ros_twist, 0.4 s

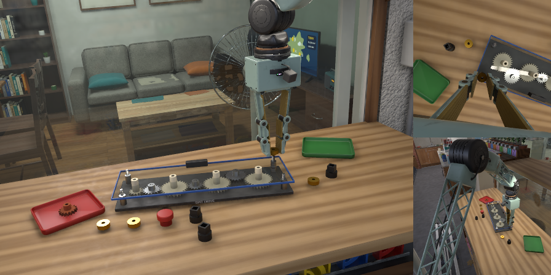R 665 419 85, 0 0 -100, -4 100 0, 28. Base. Camera -226 816 495, 91 -22 -36, -26 -96 -7

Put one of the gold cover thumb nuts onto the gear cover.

twist: {linear: {x: 0.001, y: 0.000, z: -0.030}, angular: {x: 0.00, y: 0.00, z: 0.00}}
gripper: {position: 0.000}
cmd_vel: {linear: {x: 0.000, y: 0.000}, angular: {z: 0.000}}
